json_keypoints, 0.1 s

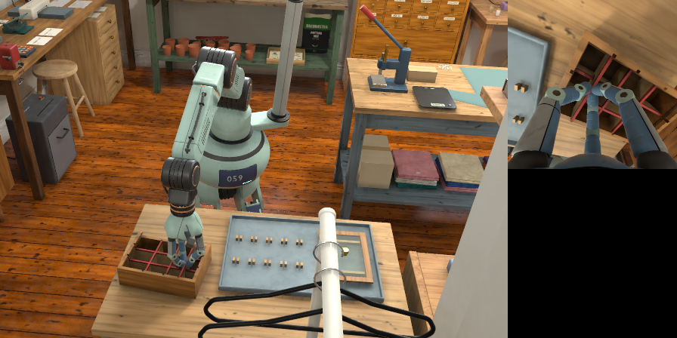R 554 -309 57, 14 -4 -99, -51 -86 -4, 0, tips 0 -10 146, 5 4 146, -6 4 145. Base. Camera 1487 -476 988, -77 29 -56, 33 94 3
{"arm": {"points": [536.5, -303.7, 175.3, 558.9, -300.3, 57.1, 548.6, -317.4, 56.3], "thumb": [0.0, -9.9, 146.1], "index": [4.7, 4.2, 145.7], "middle": [-5.8, 4.4, 144.6]}, "base": [0.0, 0.0, 0.000]}

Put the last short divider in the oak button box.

{"arm": {"points": [536.4, -303.6, 170.3, 562.9, -293.7, 52.4, 544.7, -324.0, 51.0], "thumb": [0.0, 9.8, 133.8], "index": [-16.6, -9.6, 127.4], "middle": [15.2, -8.6, 128.6]}, "base": [0.0, 0.1, 0.000]}
